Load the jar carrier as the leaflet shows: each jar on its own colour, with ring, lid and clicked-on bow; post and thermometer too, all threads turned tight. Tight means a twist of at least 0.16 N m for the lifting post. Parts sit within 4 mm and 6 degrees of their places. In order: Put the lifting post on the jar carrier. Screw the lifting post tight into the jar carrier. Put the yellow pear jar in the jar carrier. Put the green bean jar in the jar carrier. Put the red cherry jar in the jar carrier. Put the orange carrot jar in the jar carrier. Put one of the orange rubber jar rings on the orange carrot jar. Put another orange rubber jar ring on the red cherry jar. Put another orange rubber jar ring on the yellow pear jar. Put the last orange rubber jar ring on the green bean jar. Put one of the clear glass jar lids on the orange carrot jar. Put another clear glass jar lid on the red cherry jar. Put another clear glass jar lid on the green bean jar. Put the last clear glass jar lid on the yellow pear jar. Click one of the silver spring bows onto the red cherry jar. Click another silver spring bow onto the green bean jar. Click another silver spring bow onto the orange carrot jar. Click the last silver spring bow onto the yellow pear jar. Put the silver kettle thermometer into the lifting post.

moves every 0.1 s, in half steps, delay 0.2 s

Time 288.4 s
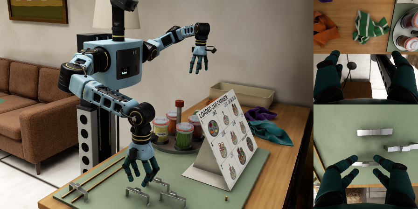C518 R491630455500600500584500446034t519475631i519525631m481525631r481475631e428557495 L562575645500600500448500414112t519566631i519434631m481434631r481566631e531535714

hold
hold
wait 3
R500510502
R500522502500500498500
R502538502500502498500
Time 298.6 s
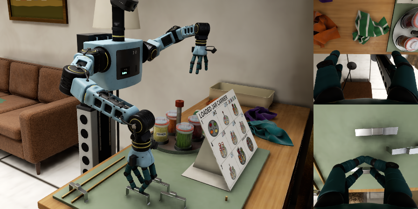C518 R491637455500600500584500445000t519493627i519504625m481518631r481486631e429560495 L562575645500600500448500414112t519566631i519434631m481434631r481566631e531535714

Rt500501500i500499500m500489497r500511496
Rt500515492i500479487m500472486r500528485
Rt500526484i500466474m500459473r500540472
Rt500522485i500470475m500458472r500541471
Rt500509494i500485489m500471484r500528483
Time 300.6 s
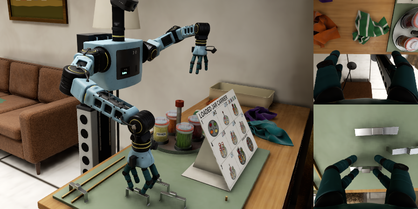C518 R491637455500600500584500445036t519474631i519526631m481525631r481475631e429560495 L562575645500600500448500414112t519566631i519434631m481434631r481566631e531535714

Ri500499500
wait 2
R498484502
R498470502
R498452502
R498448502
R498458502
R498476502500500502500
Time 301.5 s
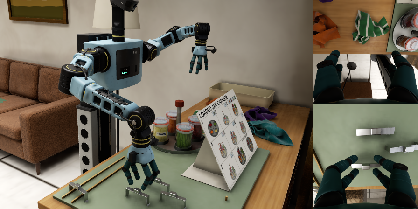C518 R491632455500600500584500445035t519475631i519525631m481525631r481475631e428559495 L562575645500600500448500414112t519566631i519434631m481434631r481566631e531535714

R498490502
hold
hold
hold
hold
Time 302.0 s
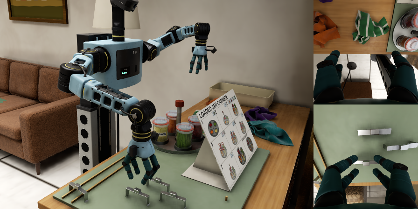C518 R491628455500600500584500445035t519475631i519525631m481525631r481475631e428558495 L562575645500600500448500414112t519566631i519434631m481434631r481566631e531535714

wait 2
R500510502
R502524502
R502538502e516508501
R502544500500500498500e516508501
R500540500
R498532500
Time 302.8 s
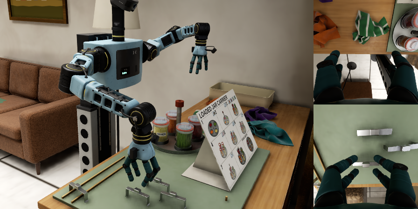C518 R491631455499600500584501445035t519475631i519525631m481525631r481475631e429559495 L562575645500600500448500414112t519566631i519434631m481434631r481566631e531535714

hold
hold
R498502502
Rt500505500i500496500m500495500r500505500
hold
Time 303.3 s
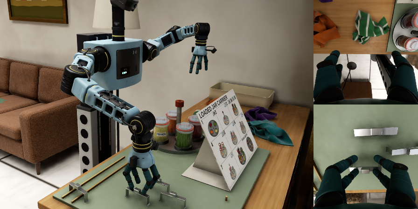C518 R491638455500600500584500445035t519475631i519525631m481525631r481475631e430560495 L562575645500600500448500414112t519566631i519434631m481434631r481566631e531535714

Rt500505500i500496500m500495500r500505500
Rt500505500i500496500m500495500r500505500
Rt500505500i500496500m500495500r500505500
Rt500505500i500496500m500495500r500505500
Rt500505500i500496500m500494500r500499500
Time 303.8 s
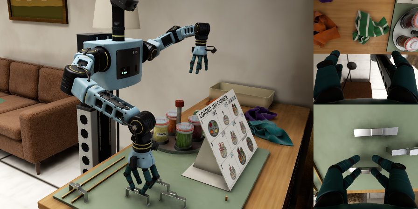C518 R492638455500600500584500445024t519481631i519521631m481520631r481480631e430560495 L562575645500600500448500414112t519566631i519434631m481434631r481566631e531535714

Rt500505500i500496501m500499500r500499500
Rt500505500i500496501
Rt500505500i500495500
Rt500505500i500494500
Rt500505500i500494500
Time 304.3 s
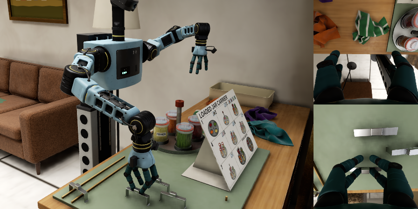C518 R492638455500600500584500445011t519489631i519515631m481517632r481480632e430560495 L562575645500600500448500414112t519566631i519434631m481434631r481566631e531535714

Rt500504500i500494500
Ri500494500
Rt500503498i500495497m500493498r500506498
Rt500512493i500482490m500479491r500521492
Rt500508496i500489494m500487495r500513496
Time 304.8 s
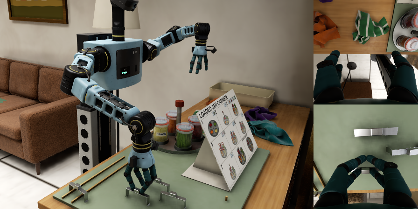C518 R492638455500600500584500445000t519494632i519508632m481517632r481481631e430560495 L562575645500600500448500414112t519566631i519434631m481434631r481566631e531535714

Rt500502499i500497498m500495498r500505498
hold
Rt500501499i500497498
hold
R498492502
R498478502r500505499
R498468502
R496466501
hold
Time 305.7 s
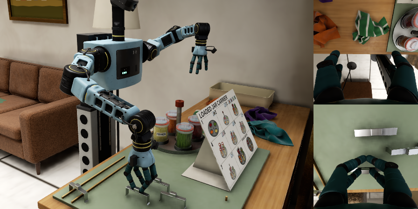C518 R492636455500600500584500445000t519495630i519508630m481516631r481481631e430559495 L562575645500600500448500414112t519566631i519434631m481434631r481566631e531535714

R496496501
R496508501
hold
R498504502
hold
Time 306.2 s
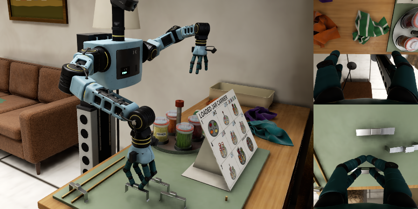C518 R491634455500600500584500445000t519495630i519508630m481516631r481481631e429559495 L562575645500600500448500414112t519566631i519434631m481434631r481566631e531535714

Ri500497499
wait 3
R498504500
R498510500500500502500
R498516500
R498516502
R498512502
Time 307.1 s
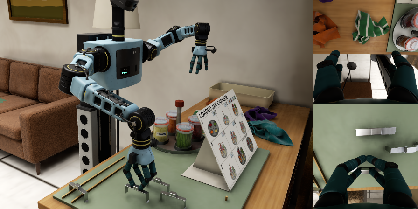C518 R491635455500600500584500445000t519495630i519508630m481516631r481481631e429559495 L562575645500600500448500414112t519566631i519434631m481434631r481566631e531535714

hold
hold
hold
hold
Rt500496500i500502500m500498499r500503499
Rt500487501i500511501m500504500r500498500
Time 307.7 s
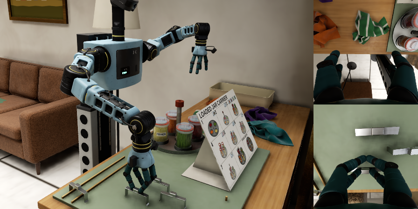C518 R491637455499600500584501445000t519495630i519508630m481516631r481481631e430560495 L562575645500600500448500414112t519566631i519434631m481434631r481566631e531535714

Rt500481501i500517501m500508500r500494500
R498498500m500508500r500493500
Ri500509500r500495500
hold
hold
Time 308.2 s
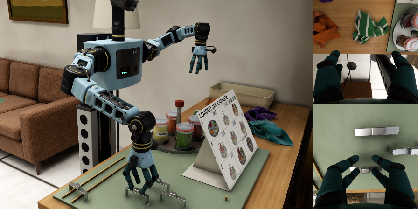C518 R491637455499600500584501445030t519477631i519523632m481523631r481476631e430560495 L562575645500600500448500414112t519566631i519434631m481434631r481566631e531535714

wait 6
R498484502
R498470502
R498452502
R498448500
R498456502500500498500
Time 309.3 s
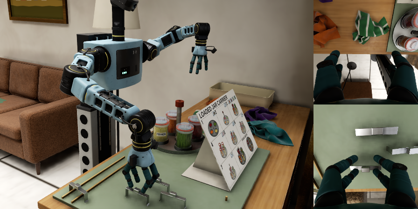C518 R491636455499600500584501445034t519475631i519525631m481525631r481475631e429559495 L562575645500600500448500414112t519566631i519434631m481434631r481566631e531535714

hold
R498488502
hold
hold
hold
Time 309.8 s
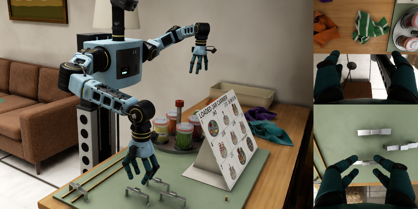C518 R491629455500600500584500445034t519475631i519525631m481525631r481475631e427557495 L562575645500600500448500414112t519566631i519434631m481434631r481566631e531535714

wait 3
R498510502
R497522505500502500500
R497538505
R497544505
R498542502
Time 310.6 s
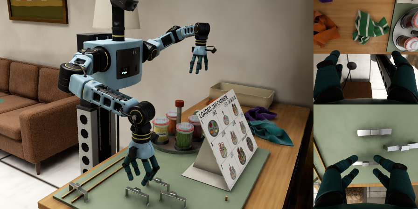C518 R491630455500600500583500445034t519475631i519525631m481525631r481475631e428558495 L562575645500600500448500414112t519566631i519434631m481434631r481566631e531535714

R498532502
R498520502
hold
hold
Rt500505500i500494500m500495500r500505500
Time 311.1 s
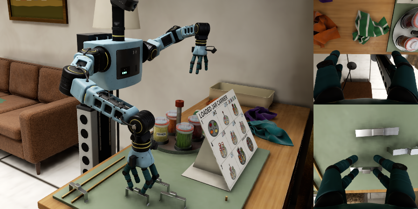C518 R491637455500600500583500445034t519475631i519525631m481525631r481475631e429560495 L562575645500600500448500414112t519566631i519434631m481434631r481566631e531535714

hold
Rt500505500m500495500r500505500
Rt500505500i500494500m500495500r500505500
Rt500505500i500494500m500495500r500505500
Rt500505500i500494500m500499500r500506500
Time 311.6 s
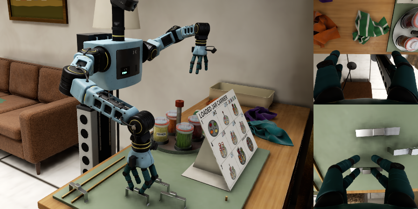C518 R491638455500600500583500445023t519480631i519520631m481520631r481479631e429560495 L562575645500600500448500414112t519566631i519434631m481434631r481566631e531535714

Rt500505500i500494500m500501500r500506500
Rt500505500i500494500m500501500r500506500
Rt500505500i500494500r500501500
Rt500505500i500494500
Rt500505500i500494500r500500499
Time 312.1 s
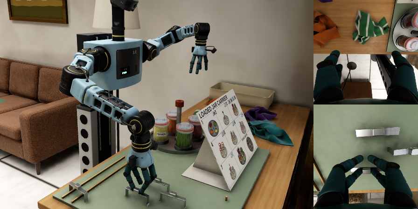C518 R491638455500600500583500445007t519488631i519511631m481520631r481484632e429560495 L562575645500600500448500414112t519566631i519434631m481434631r481566631e531535714

Rt500505500
Rt500506497i500490495m500487496r500513495
Rt500516490i500475484m500472487r500529486
Rt500510493i500482489m500480492r500521491
Rt500503498i500493496m500491497r500510497
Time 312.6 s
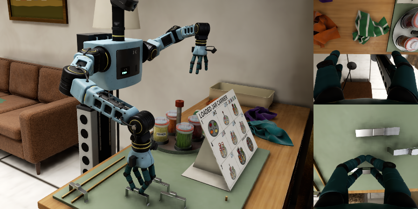C518 R491638455500600500583500445000t519494631i519505631m481519631r481485631e429560495 L562575645500600500448500414112t519566631i519434631m481434631r481566631e531535714

Rt500499500i500499499m500496499r500505499
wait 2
Rr500506498
hold
R498498500
R498486502
R498474500
R500466500
R500468498
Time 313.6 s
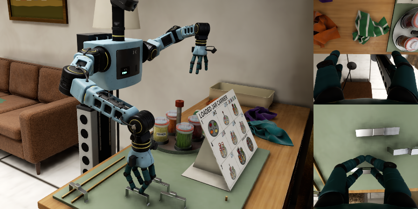C518 R491637455500600500583500445000t519492630i519506630m481520631r481485631e429560495 L562575645500600500448500414112t519566631i519434631m481434631r481566631e531535714

R502484498
R500502498t500502499
R500510500i500497498
Re506494501
Rt500502500
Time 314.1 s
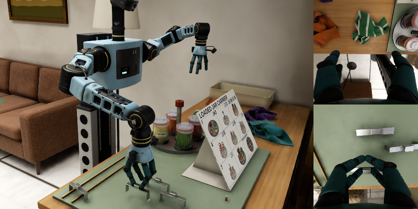C518 R491633455500600500583500445000t519492630i519506630m481520631r481485631e428559495 L562575645500600500448500414112t519566631i519434631m481434631r481566631e531535714

Ri500497499
hold
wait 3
R498506502
R498512502
R498516502
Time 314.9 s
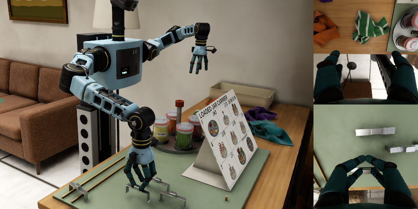C518 R491634455500600500583500445000t519493631i519506630m481520631r481485631e429558495 L562575645500600500448500414112t519566631i519434631m481434631r481566631e531535714

R498516500
hold
R498506500
hold
hold
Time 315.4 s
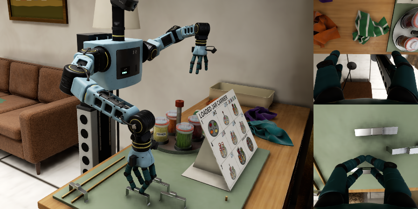C518 R491637455500600500583500445000t519493631i519506630m481520631r481485631e430559495 L562575645500600500448500414112t519566631i519434631m481434631r481566631e531535714

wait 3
Rt500498500i500500499m500496499r500503499
Rt500490500i500510500m500501499r500496499
Rt500484501i500517501m500505500r500491500
Rt500485501i500517501m500505500r500491500
Rt500491500r500493500
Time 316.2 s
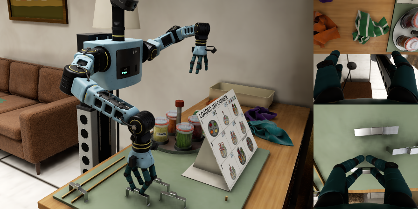C518 R491637455500600500583500445007t519487631i519510630m481520631r481483631e430560495 L562575645500600500448500414112t519566631i519434631m481434631r481566631e531535714

Ri500506500
hold
hold
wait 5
R498484502
R498470502
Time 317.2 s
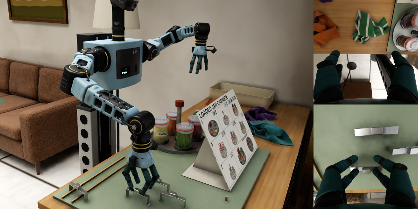C518 R491637455500600500583500445034t519475631i519525631m481524631r481475631e430560495 L562575645500600500448500414112t519566631i519434631m481434631r481566631e531535714

R498454502
R498448502
R500456502
R498470502500500502500
hold
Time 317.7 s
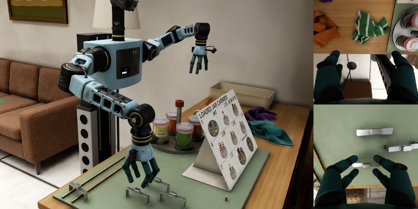C518 R491631455500600500583500445034t519475631i519525631m481524631r481475631e428558495 L562575645500600500448500414112t519566631i519434631m481434631r481566631e531535714

hold
hold
hold
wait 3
R500512500
R502524500500500498500
